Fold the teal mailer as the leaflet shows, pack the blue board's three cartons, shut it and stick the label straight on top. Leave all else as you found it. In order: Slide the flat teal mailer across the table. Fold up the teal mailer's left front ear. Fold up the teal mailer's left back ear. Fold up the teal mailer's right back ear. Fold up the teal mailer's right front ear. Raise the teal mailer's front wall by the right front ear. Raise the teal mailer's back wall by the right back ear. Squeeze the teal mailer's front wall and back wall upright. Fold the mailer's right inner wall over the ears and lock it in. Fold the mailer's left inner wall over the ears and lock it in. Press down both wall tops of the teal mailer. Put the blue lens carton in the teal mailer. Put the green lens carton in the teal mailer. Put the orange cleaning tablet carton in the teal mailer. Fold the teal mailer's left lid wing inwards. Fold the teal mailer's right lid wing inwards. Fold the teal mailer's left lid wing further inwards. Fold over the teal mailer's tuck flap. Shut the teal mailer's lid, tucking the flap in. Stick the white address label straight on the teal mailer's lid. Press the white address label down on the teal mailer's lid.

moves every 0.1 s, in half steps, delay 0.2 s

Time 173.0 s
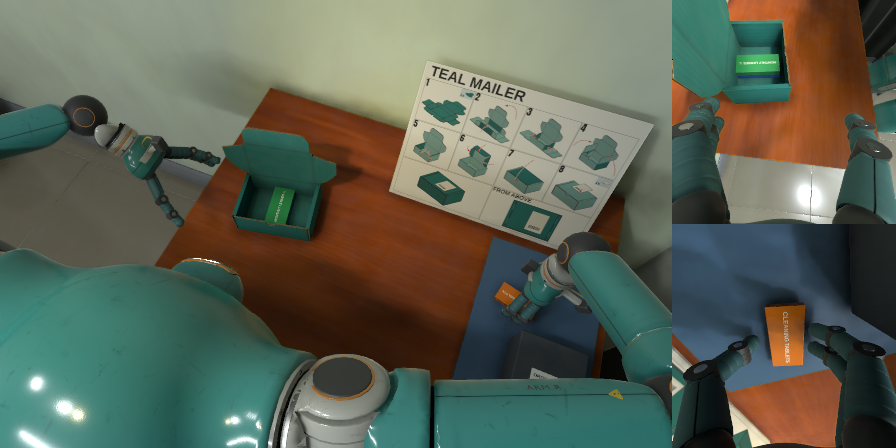C562 R590717318495600504436500423054t500464645i512535646m488535647e581618254 L427695373567571477467500405126t500578644i512423645m488424645e325643348

hold
hold
R500502500t500504500i500496501m500496500
R500498500t500505500m500495500
Ri500495500m500495500
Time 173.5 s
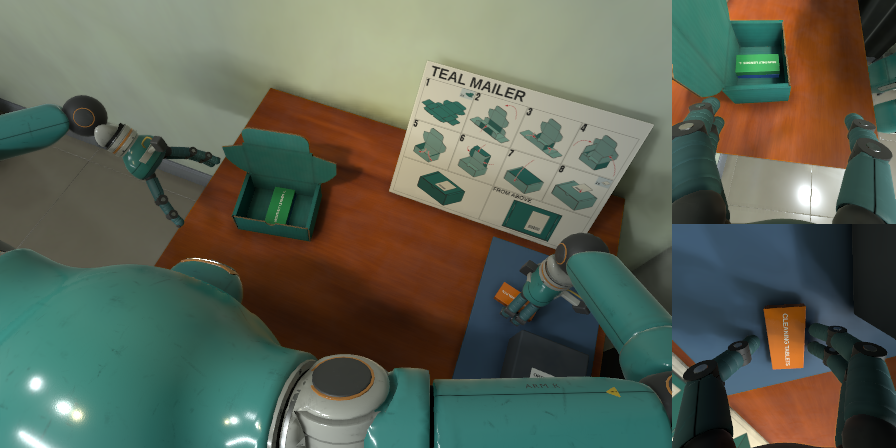C562 R590717318495600504436499423053t500464645i512535646m488534647e581618254 L426695373567571477467500405126t500578644i512423645m488424645e325643348

Rt500505500i500495500m500495500
Rt500505500i500494500m500495500
Rt500505500i500495500m500495500
Rt500505500i500495500m500495500
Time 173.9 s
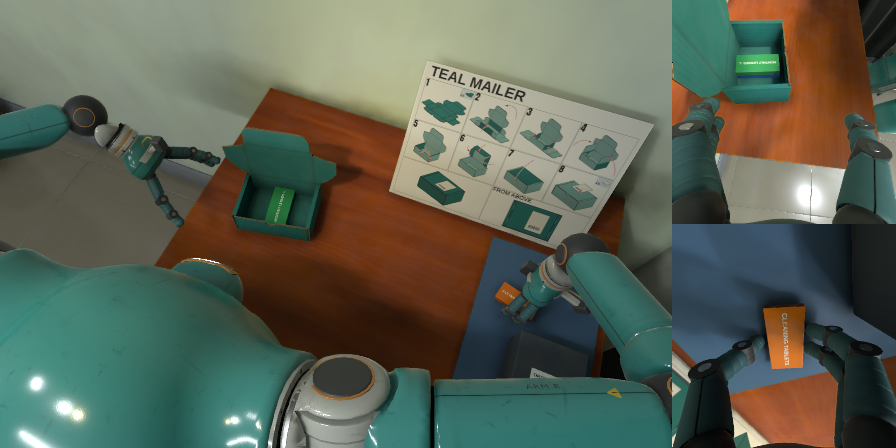C562 R590717318495600504436500423042t500471645i512531647m488528647e581618254 L427695373567571477467500405126t500578644i512423645m488424645e325643348

Rt500499500i500494500m500499500
Rt500499500i500498500
Rt500504499i500497499m500496499
Rt500509498i500496499m500494499
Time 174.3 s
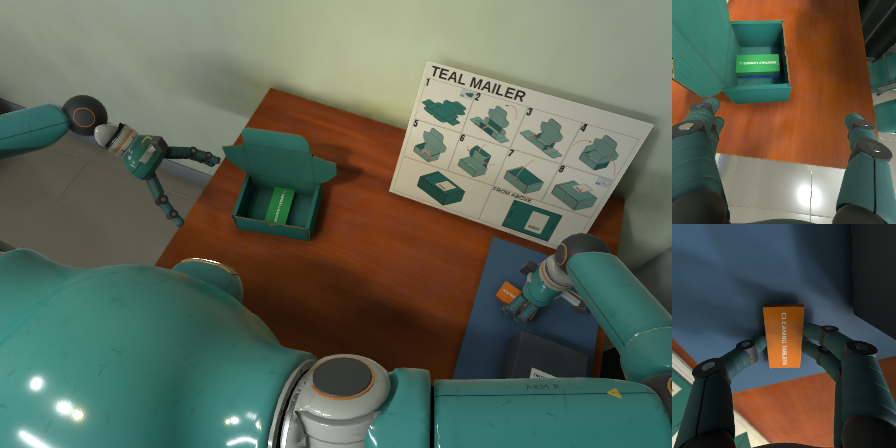C562 R590717318495600504436500423039t500471646i512527647m488527647e581618254 L427695373567571477467500405126t500578644i512423645m488424645e325643348

Rt500511497i500495498m500492498
Ri500494498
Rm500492498
R500494500 L498500500500498500500
R500470500 L487500493500492500500
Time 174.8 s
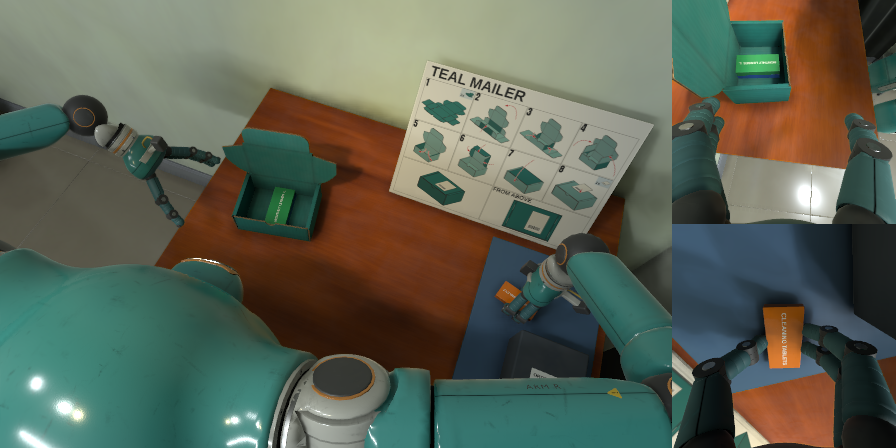C562 R590717318495600504436500423036t500474645i512527646m488526647e581618254 L427695373567571477467500405126t500578644i512423645m488424645e325643348

R500442500 L473500484500486500500
R500416500 L468500480500484500500
R494404501 L471500483500486500500
R471420512500506500500 L484500490
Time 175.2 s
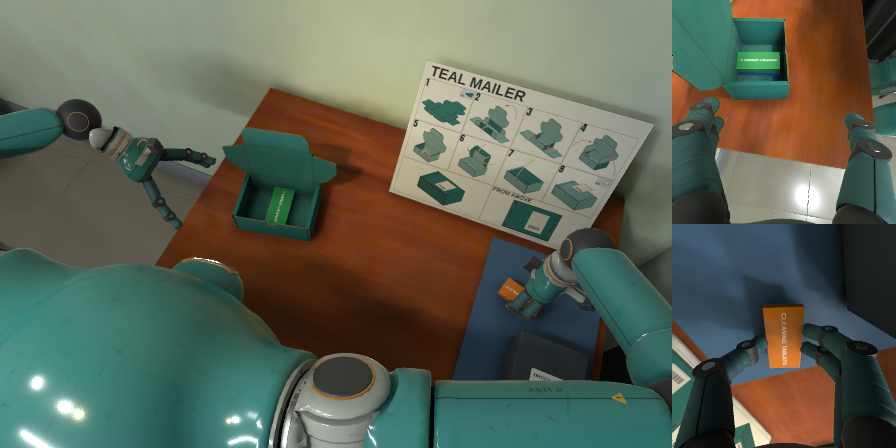C562 R590709318495600504436500423035t500474645i512527646m488526647e580613250 L423695371568571482474500403126t500578644i512423645m488424645e320637343

R442448520500514502500
R418474528500520502500
R406490532500524500500 L500500500500500500500
R398500532500526500500
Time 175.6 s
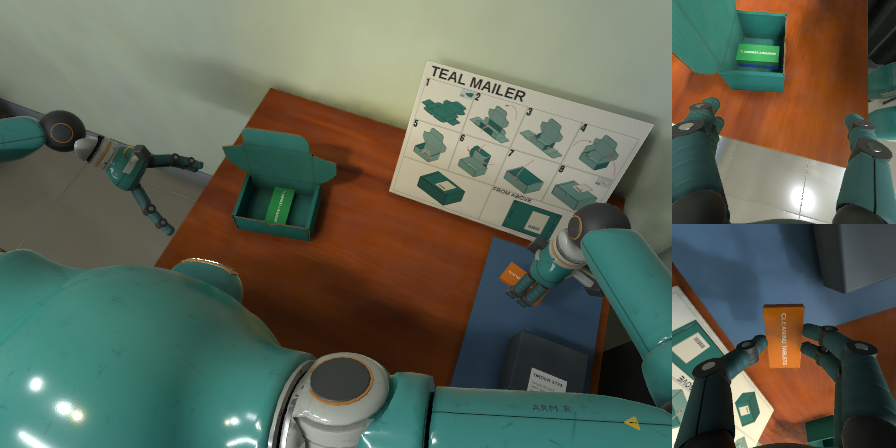C562 R581693320495600505431500428035t500474645i512527646m488526647e579608248 L420695369569571485479500402126t500578644i512423645m488424645e318633341

R398502532500526500500
R398502534500526500500e507516551
R400500534500526500500
R398500534500526502500
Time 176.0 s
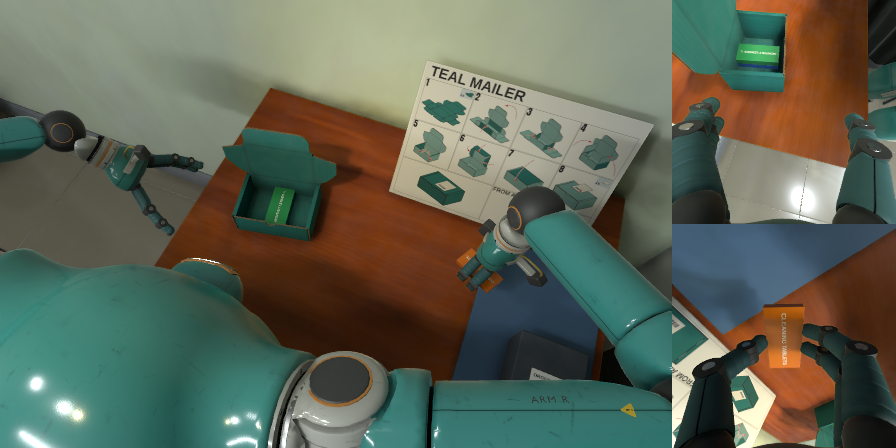C562 R560693327497600506419501442035t500474645i512527646m488526647e580612256 L420695369569571485479500402126t500578644i512423645m488424645e318633340

R398502532500526502500
R400500532502526500500
R398500532500526500500e487526591
R398500532500526500500
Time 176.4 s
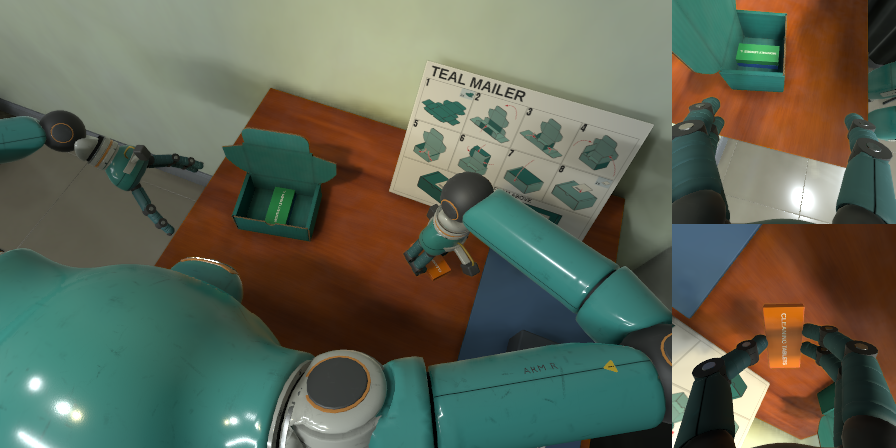C562 R538693334497600506409500458035t500474645i512527646m488526647e580618272 L420695369569571485479500402126t500578644i512423645m488424645e318633340

R398500532500526500500
R400498534500526500500
R400500534500526502500
R398500532502526500500
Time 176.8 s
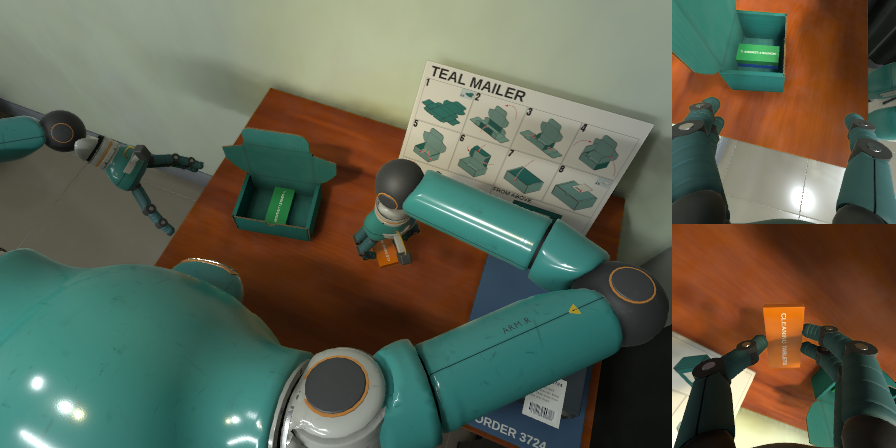C562 R515693340499600507403500476035t500474645i512527646m488526647e573624293 L420695369569571485479500402126t500578644i512423645m488424645e318633341

R396500532502526500500e434518598
R400500532500524500500
R400500532500524500500
R398500534502526500500
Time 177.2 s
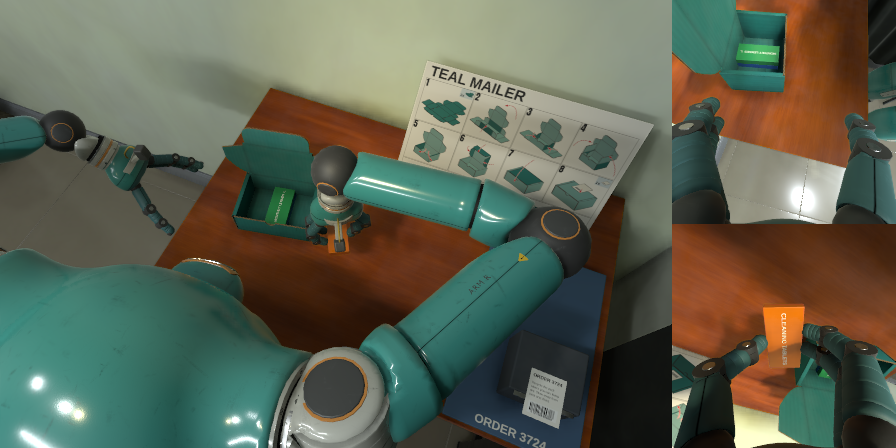C562 R493693346500600507400500494035t500474645i512527646m488526647e560629314 L420695369569571485479500402126t500578644i512423645m488424645e318633341

R400500532502526500500
R405500531500524502500
R414500527500522502500
R447500517502514500500
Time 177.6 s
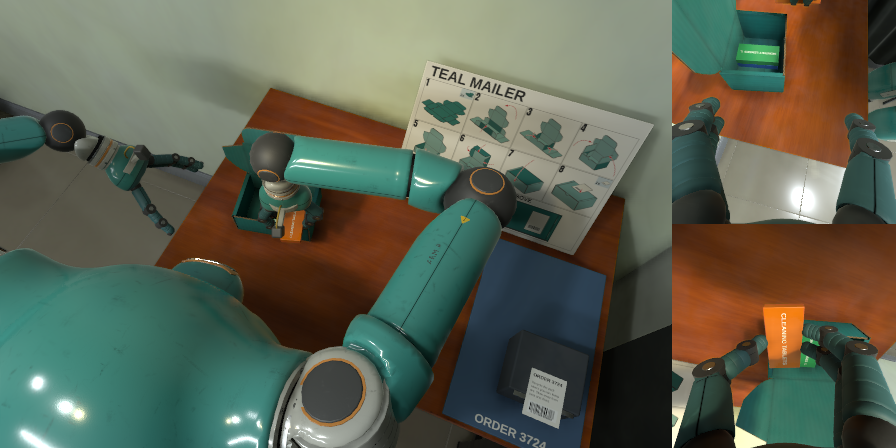C562 R472693353501600507401500513035t500474645i512527646m488526647e541632328 L420695369569571485479500402126t500578644i512423645m488424645e318633341

hold
R500500500
hold
hold
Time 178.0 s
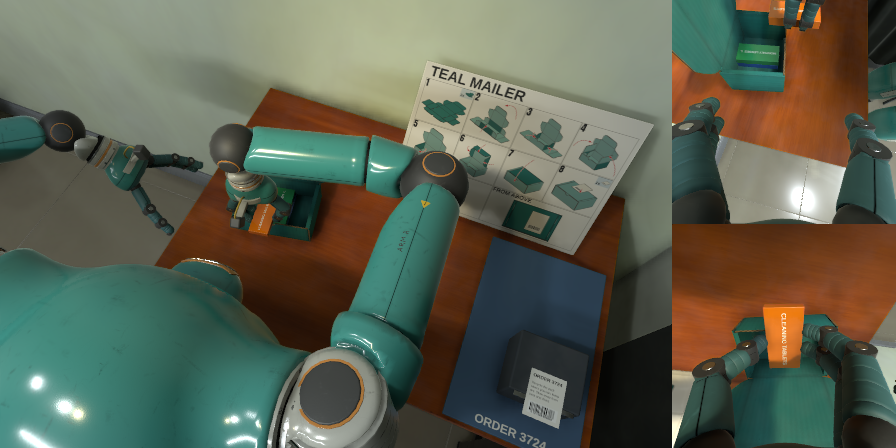C562 R462693356502600507402500522035t500474645i512527646m488526647e534633332 L420695369569571485479500402126t500578644i512423645m488424645e318633341

hold
L498502500
L496502499
hold
hold
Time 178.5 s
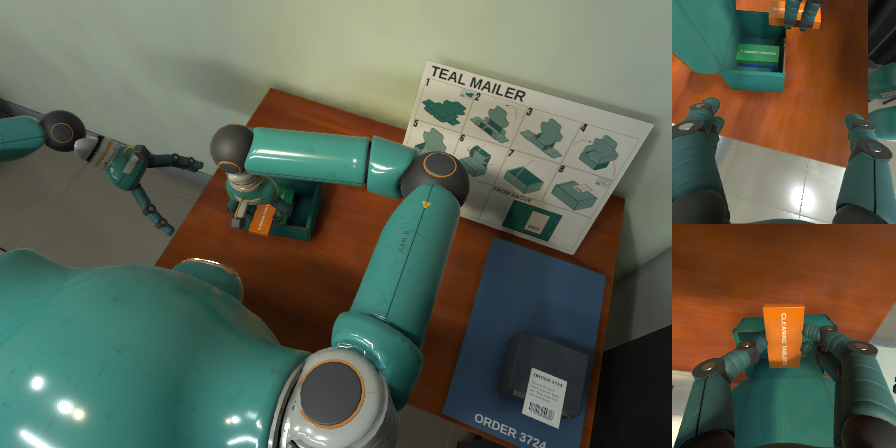C562 R462693356501600507402500521035t500474645i512527646m488526647e534633332 L420695369569571485479500402126t500578644i512423645m488424645e318633340

hold
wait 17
R506508520 L512516509498500489500
R511518542 L527532518495500478500
R515528559 L535546525492500472500
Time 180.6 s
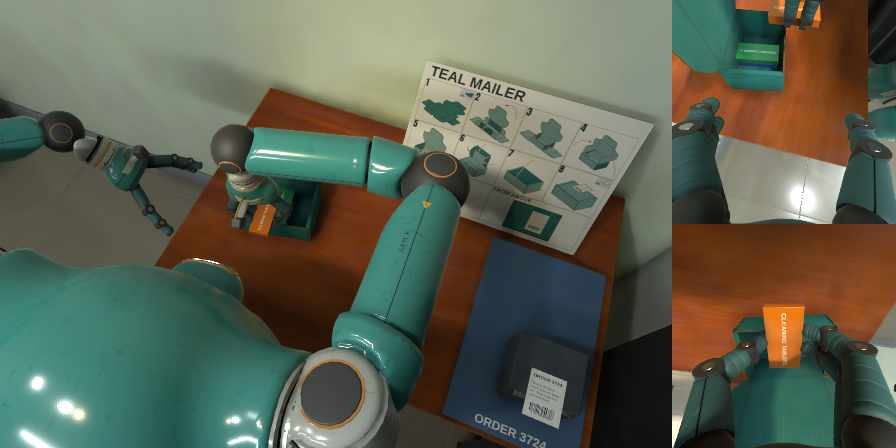C562 R463693357501600507402500521035t500474645i512527646m488526647e534633332 L421696370571569485479501402126t500578644i512423645m488424645e318636340

R515530567 L540548530493500468500
R515528561 L548548534493500470500
R512522546 L552548534494498474500
R507512524 L547538529496498483500
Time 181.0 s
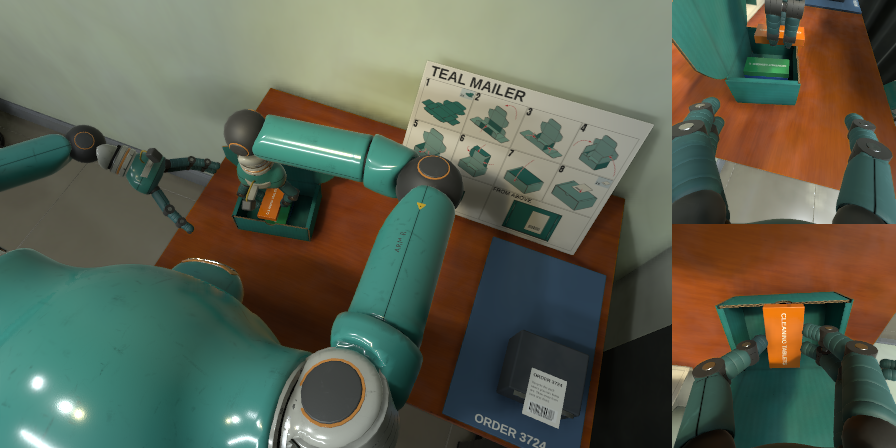C562 R466700370501600507402500521035t500474645i512527646m488526647e532636332 L429706376584550481478500402126t500578644i512423645m488424645e325660339

L536526523498500489500
L519514515
hold
hold
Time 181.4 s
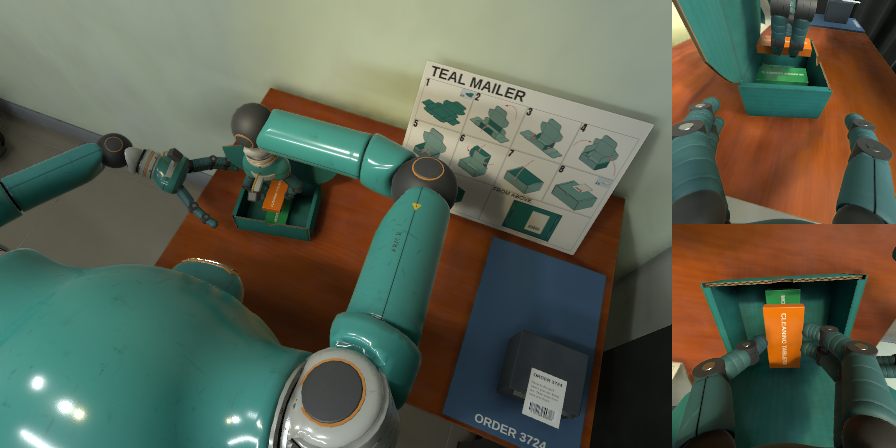C562 R466701373501600507402500521035t500474645i512527646m488526647e531636333 L437712381589542480478500402126t500578644i512423645m488424645e334671341

hold
R500520500 L515504495
R500538500 L531508491
R500544500 L540510489
R500540500 L540510489
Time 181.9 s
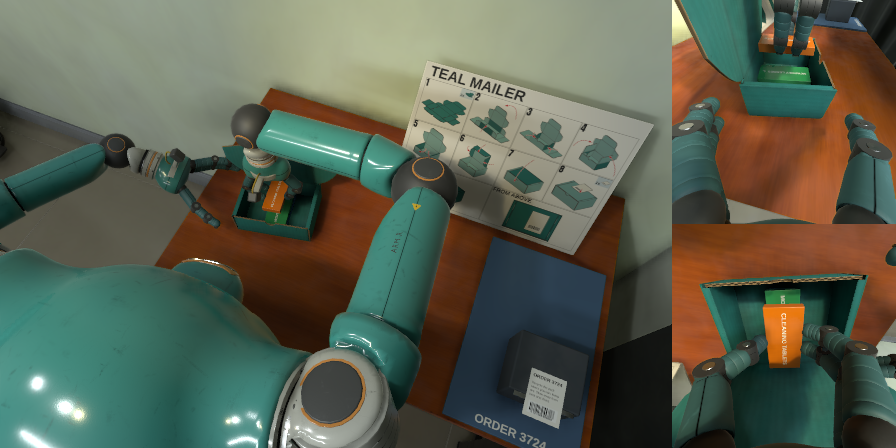C562 R466704373501600507402500521035t500474645i512527646m488526647e531639332 L439713381589542481479500402126t500578644i512423645m488424645e336672342

R500532500 L537510490
R500522500 L533510491
R500510500 L520506494
R500504500
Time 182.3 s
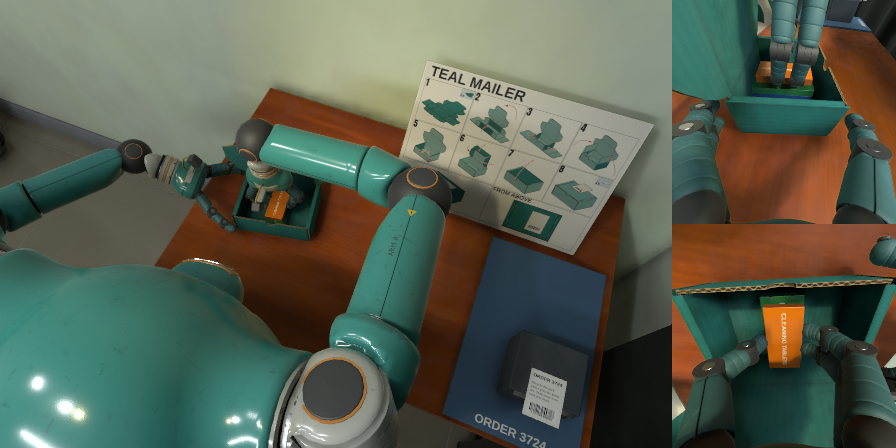C562 R466711373501600507402500521035t500474645i512527646m488526647e530643332 L447715379589542481479500402126t500578644i512423645m488424645e340676344

hold
hold
R500500500t500507499i500496500m500494499 Lt500494501i500506501m500503501
R500498500t500502500i500499500m500498500 Lt500485501i500514501m500511501
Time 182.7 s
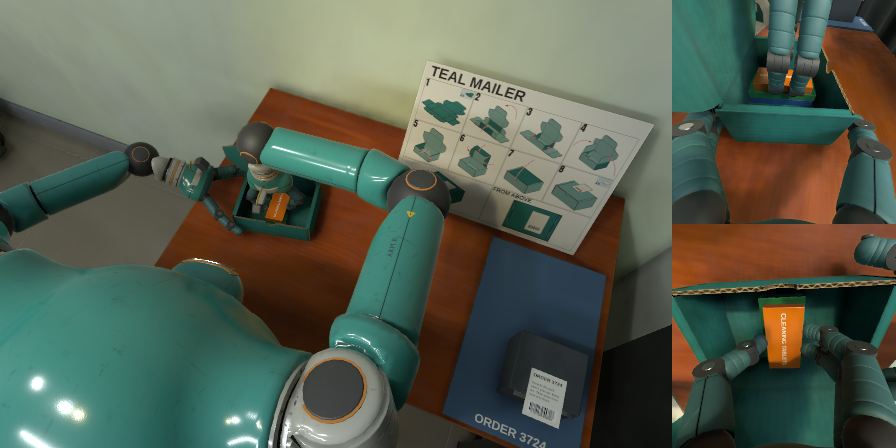C562 R466712373501600507402500521035t500474645i512526646m488525647e530643332 L449716378589542481479500402126t500578644i512423645m488424645e340676344

R500496500t500499500i500501500m500501500 Lt500486501i500512501
R500492500t500498500i500502500m500502500 Lt500495501i500505500m500507501
R500474500t500497500i500503500m500503500 Lt500505500m500505500
R500456500t500496500i500504500m500504500 Lt500493503i500509502m500509502
R500448500m500504500e503464505 Lt500478504i500520503m500519503
